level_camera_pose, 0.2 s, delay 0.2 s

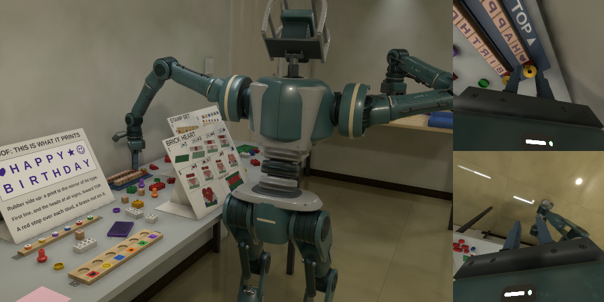R 631 288 1623, 0 100 1, 6 1 -100, 31. L -394 586 1835, -1 100 0, -34 -1 94, 30. Base. Camera 633, 1 27 96, 100 -2 0
R658572656500600501506501400031 L401646709499600500466499594030 B500500500

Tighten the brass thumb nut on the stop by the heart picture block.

L401647710499600499408500540040
